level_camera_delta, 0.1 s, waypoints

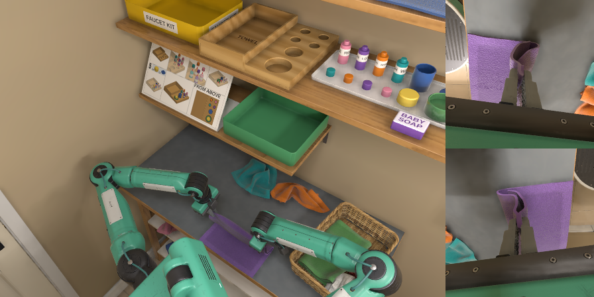R 103 1246 722, 2 97 24, -60 20 -78, 5. L -83 1246 866, 23 97 8, 59 -21 78, 7. Base. Camera 1362, -3 71 70, 100 4 0

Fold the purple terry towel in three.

R472542464493500503495 L473542465495500506497 B500500500
